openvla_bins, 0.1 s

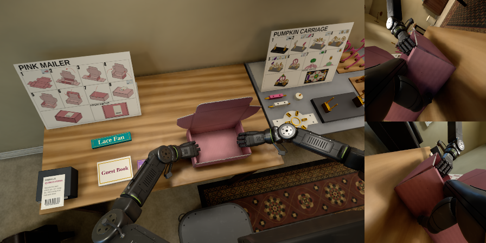R 270 101 978, -37 18 91, -91 11 -39, 5, tips 10 30 103, 18 47 103, 4 47 104, -11 47 102, -24 51 92. L 40 137 945, 13 10 99, -97 20 11, 6, tips 11 -32 102, 17 -50 103, 4 -52 103, -10 -52 101, -23 -55 92. Base. Camera 925, 6 -43 -90

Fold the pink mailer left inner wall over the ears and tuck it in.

128 128 128 128 128 128 0 128 128 128 128 128 128 128 128 128 128 128 128 128 128 128 128 128 128 128 128 128 2 128 128 128 128 128 128 128 128 128 128 128 128 128 128 128 128 128 128
